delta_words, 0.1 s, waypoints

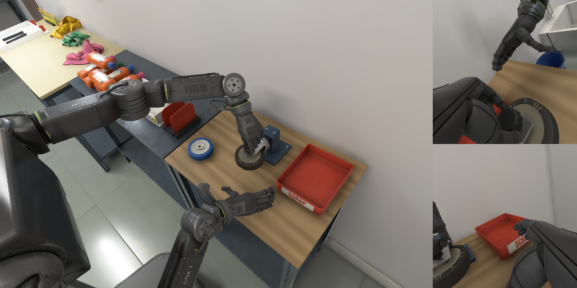R -3 645 379, 17 54 82, 99 -7 -16, 81, tips 12 -31 89, 18 110 90, 3 111 91, -11 111 88, -26 105 69. L 11 614 509, 0 100 1, -41 0 91, 19, tips 13 -18 104, 13 -61 105, 5 -36 61, -9 -34 55, -18 -33 49. Base. Camera 741, -11 75 65, 99 15 0

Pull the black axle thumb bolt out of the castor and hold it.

R right 0 tipaway 0t500500500i500499500m500499500r500500500l500499501 L right 0 ccw 3 close 15t501488497i502515497m500500498r500500498l501500499 B500500500
